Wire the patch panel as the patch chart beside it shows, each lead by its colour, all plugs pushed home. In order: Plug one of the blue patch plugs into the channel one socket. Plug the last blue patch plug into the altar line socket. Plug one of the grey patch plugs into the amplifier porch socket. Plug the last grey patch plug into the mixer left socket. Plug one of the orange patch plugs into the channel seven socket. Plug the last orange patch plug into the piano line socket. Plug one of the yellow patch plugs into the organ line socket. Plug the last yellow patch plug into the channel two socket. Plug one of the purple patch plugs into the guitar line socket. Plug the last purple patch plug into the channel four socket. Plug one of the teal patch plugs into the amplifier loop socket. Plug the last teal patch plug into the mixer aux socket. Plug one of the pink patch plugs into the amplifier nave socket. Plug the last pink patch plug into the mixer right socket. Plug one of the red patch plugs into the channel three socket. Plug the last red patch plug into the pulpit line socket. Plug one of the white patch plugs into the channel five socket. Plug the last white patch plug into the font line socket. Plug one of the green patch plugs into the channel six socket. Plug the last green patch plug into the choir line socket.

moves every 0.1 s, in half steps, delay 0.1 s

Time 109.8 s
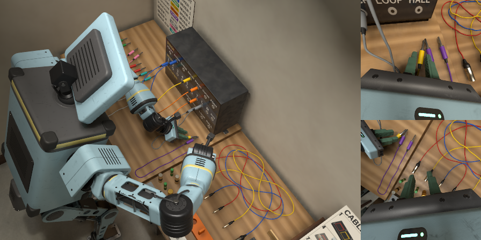C557 R538842417509593537597500477030e508760331 L526877465572568510513500401021e442814518

L500508500
L500510498
L500512500
L500512500
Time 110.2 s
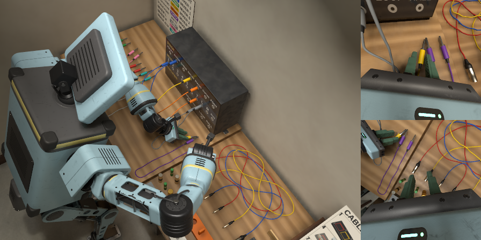C557 R538842417509593537597500477030e508760331 L526879465572569510514500401021e442815517

L500512500
L500512500
L500512500
L500500500
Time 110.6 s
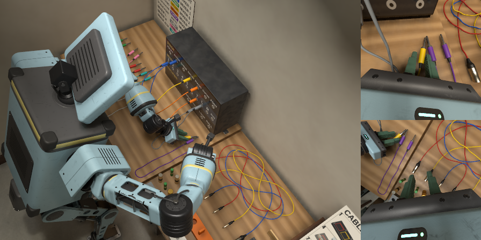C557 R538842417509593537597500477030e508760331 L526880465573568510514500401020e441817517

hold
hold
hold
hold
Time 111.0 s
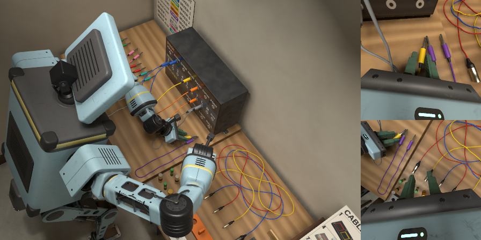C557 R538842417509593537597500477030e508760331 L526880465572568510514500401021e442817517

hold
L500500500500500500479
hold
hold
hold
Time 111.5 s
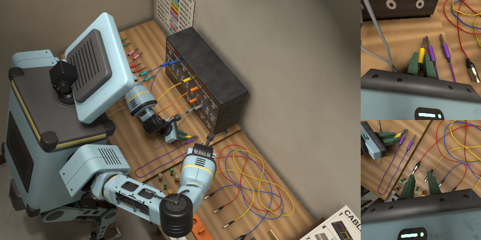C557 R538842417509593537597500477030e508760331 L526880465572568510514500401012e442817517

hold
hold
L500474502500498500500
L500442502
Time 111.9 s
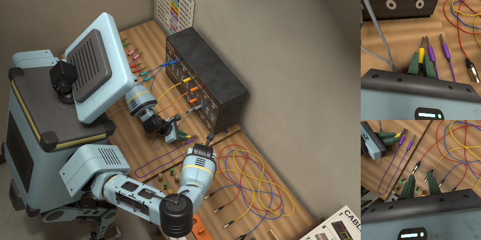C557 R538842417509593537597500477030e508760331 L526880465572569510514500401012e442816517

L498418500500496502500e509452516
L488408500499494504500e510442518
L472400504496494513500e505434525
L455396509494492522500e500430531
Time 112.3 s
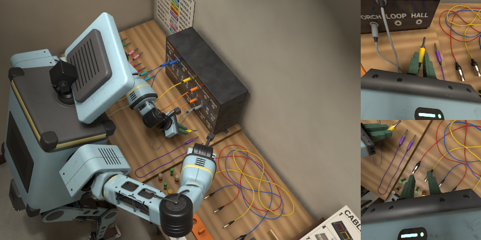C557 R538842417509593537597500477030e508760331 L524862465570570512517500402012e443804522

L440396514494492530500e494428532
L431396514495492534500e491430528
L428398517493492534500e487432527
L427402523493492534500e482438530
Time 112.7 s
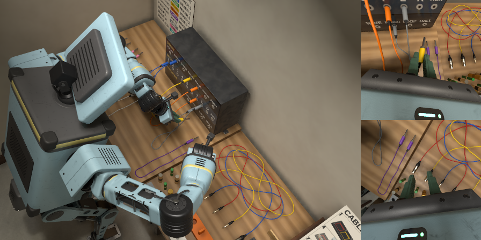C557 R538842417509593537597500477030e508760331 L511840468553584512523500403012e441790529

L426406539492490530500e473444536
L427416553493488526500e462456544
L431430575494486522500e448464553
L437446590495484515500e435474560
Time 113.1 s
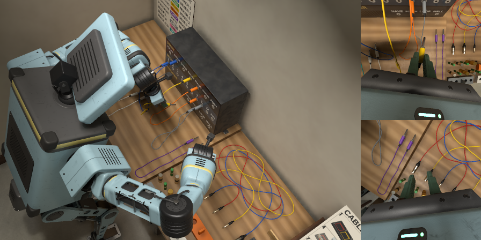C557 R538842417509593537597500477030e508760331 L495821477535593511530500405012e433779538

L449464600497484507500e427486562
L457482602500486502500e424498558
L465494599502486500500e425504552
L470504596503486495500e426510546
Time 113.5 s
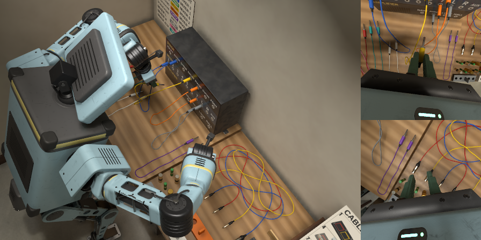C557 R538842417509593537597500477030e508760331 L484814499530595513540500408012e416778550

L472518602506486489500e413520546
L468536606509484482500e401528544
L472562593515486474500
L479588569520490469500
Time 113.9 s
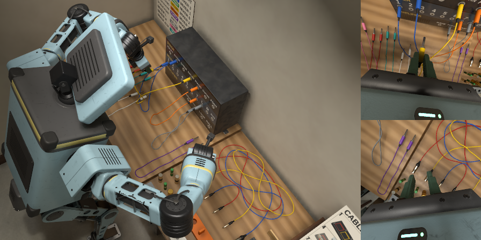C557 R538842417509593537597500477030e508760331 L478819520538590521550499413012e397784559

L489600539523494465500e441560512
L499604516523498465500e464560503
L515590511518500470500e485554497
L533572520514500479500e499546496
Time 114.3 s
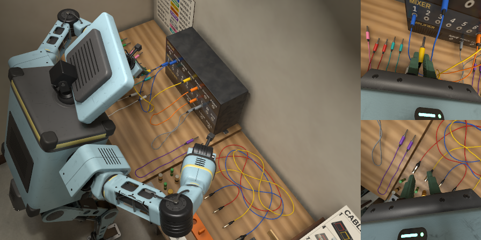C557 R538842417509593537597500477030e508760331 L476838528555576535553500415012e389794561

L549548531507500486500e513528493
L558530535
L560516537502500498500
L554512534
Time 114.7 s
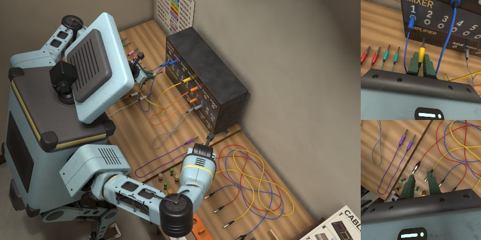C557 R538842417509593537597500477030e508760331 L487849535563567540554500416012e392801559

L535506523
L516502509
hold
hold
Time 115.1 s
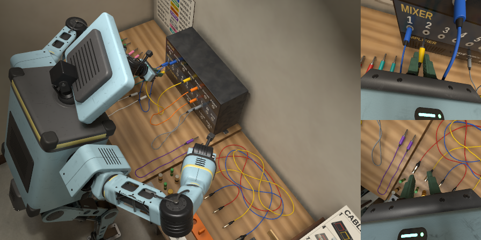C557 R538842417509593537597500477030e508760331 L494851539563567540554500416012e394802558

L504498501498500502500
L509496504497500505500
L514496507
L516498509
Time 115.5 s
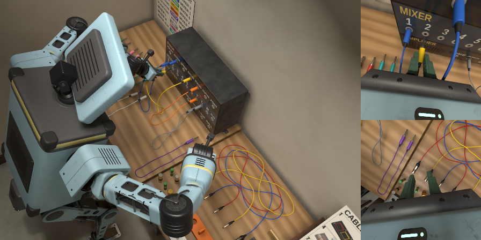C557 R538842417509593537597500477030e508760331 L495850540562568539554500416012e396801558

L521500512e516492497
L523500514
L524498516
L524498516
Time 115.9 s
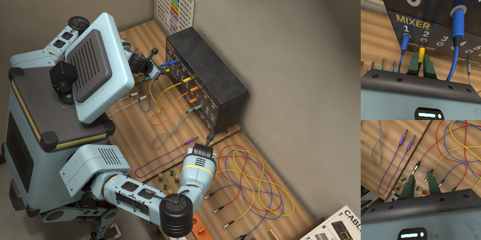C557 R538842417509593537597500477030e508760331 L499850542562569539553500415013e398800558

L526500519
L526500519
L527500521
L522500518
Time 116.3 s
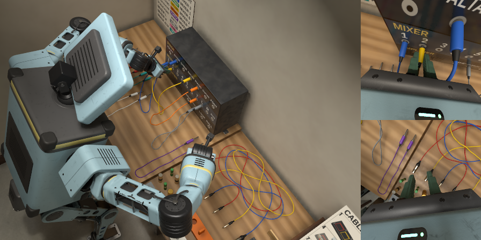C557 R538842417509593537597500477030e508760331 L503850544561569538553500415013e401800557

L517500513
L515500511
L508500509
L503500505
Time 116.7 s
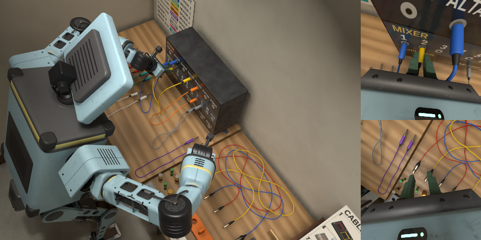C557 R538842417509593537597500477030e508760331 L503850544561569538553500415013e401800557

L503498504
L503498504
hold
hold
L500500500500500500500
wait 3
L500500500500500500517
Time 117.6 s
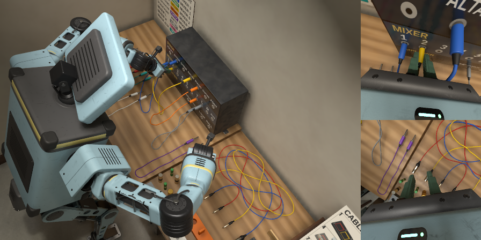C557 R538842417509593537597500477030e508760331 L503850544562569538553500415013e400800557

hold
hold
hold
L493494497500498500500
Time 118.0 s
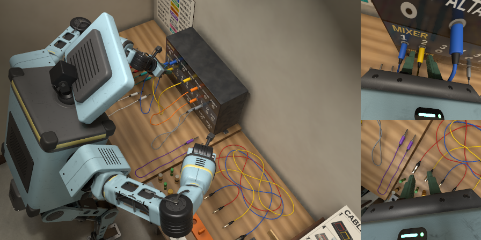C557 R538842417509593537597500477030e508760331 L503850544562569538553500415030e400800557

L479476488
L462458473498498502500
L445452452494498511500
L435456430488500521500e495466507
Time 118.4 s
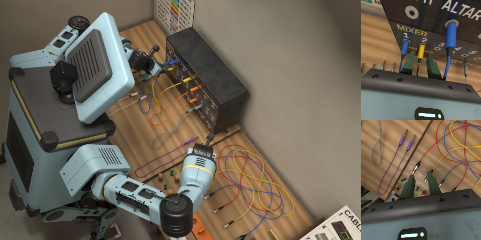C557 R538842417509593537597500477030e508760331 L497844540560570538554500416030e397797558

L429466412483502528500e509464502
L426474399478502533500e522472496
L431480391478500535500e540476488
L443486387480500535500e557480480
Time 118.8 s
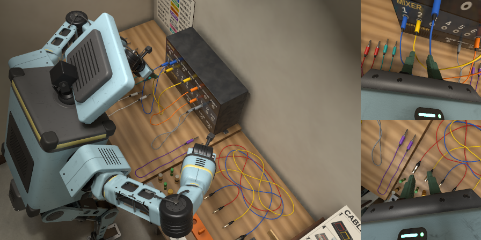C557 R538842417509593537597500477030e508760331 L482837521545585528553500415030e401791558

L463498379482502532500e579492468
L489506374485502526500e594502452
L513518373489502518500e604512438
L531524381492502512500e600516429
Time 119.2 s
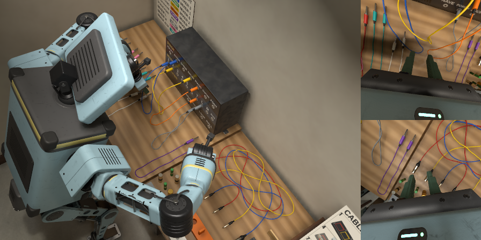C557 R538842417509593536597500477030e508760331 L476837499528594518552501415030e415790552

L540532396495504507500e589520425
L547530407e575518428
L552532412e569518425
L560534414502502498500e563518418
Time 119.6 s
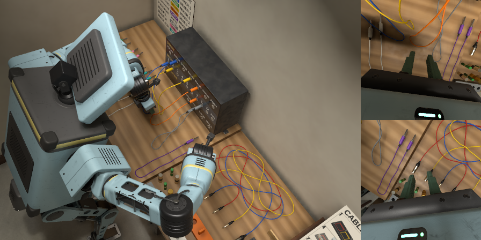C557 R538842417509593536597500477030e508760331 L485844474522596514551501414030e438795532

L575540416503504493500e559518410
L589542425506504489500e551516410
L601544445509502482500e542516414
L611540474513502475500e529512429
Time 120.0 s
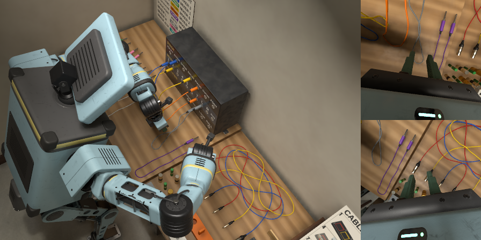C557 R538842417509593536597500477030e508760331 L502852457527595517549501413030e449798513

L614540510516502468500e516514450
L606544532516502466500e508518468
L585554536513502473500
L559562529509502484500
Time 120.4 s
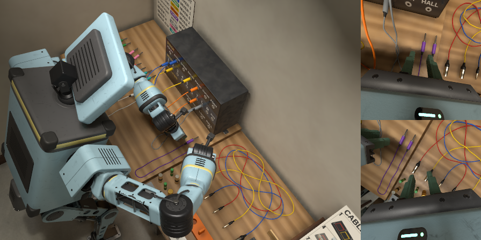C557 R538842417509593536597500477030e508760331 L525862458546585526549500413030e452802503

L535564520
L519554513
L507530507
hold
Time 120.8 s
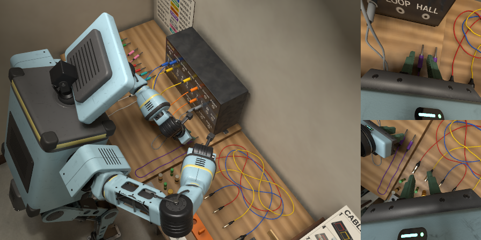C557 R538842417509593536597500477030e508760331 L532873461550582528548501413030e452808499

hold
hold
L500502500500500500494
L497504496500498500500
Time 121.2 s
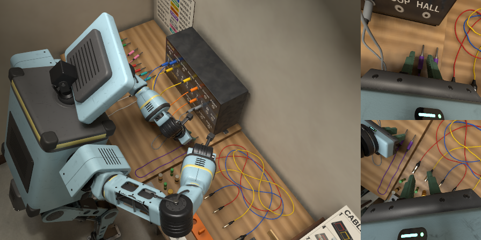C557 R538842417509593537597500477030e508760331 L532874462550582528548501412030e452809499

L496506493500496500500
L496508493498496500500
L494508493498496500500
L494506493500496500500
